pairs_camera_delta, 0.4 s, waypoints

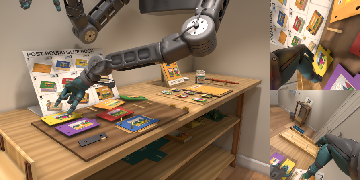R -331 -301 781, -1 97 24, -69 17 -71, 96, tips 15 -12 123, 21 106 124, 4 106 125, -13 107 122. L -267 74 836, -45 86 -23, 62 12 -77, 63, tips 14 -4 124, 21 -42 64, 4 -123 121, -10 -41 66. Base. Camera 333, 0 -97 -24

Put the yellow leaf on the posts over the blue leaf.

R: position x=+1 y=+0 z=+0 rotation rx=-0.1 ry=+0.0 rz=-0.1 | L: position x=-6 y=+10 z=+2 rotation rx=-0.2 ry=+0.0 rz=+0.5 grip=-1 thumb thumb_x=-1 thumb_y=+0 thumb_z=+0 index index_x=-1 index_y=+0 index_z=+0 middle middle_x=+0 middle_y=+0 middle_z=+2 ring ring_x=+0 ring_y=+0 ring_z=+0 | base forward=+0 left=+0 turn_left=+0.0
